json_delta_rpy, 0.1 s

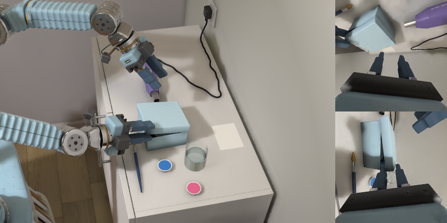R 544 -236 87, 95 8 -31, 29 21 93, 27. L 627 -109 139, 49 -45 -74, 68 74 0, 41. Camera 205 -1051 1107, 30 62 -73, 92 -39 5

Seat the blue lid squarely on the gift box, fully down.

{"right": {"position": {"x": -0.8, "y": -0.5, "z": 0.7}}, "left": {"position": {"x": -0.6, "y": -3.3, "z": -0.2}}}
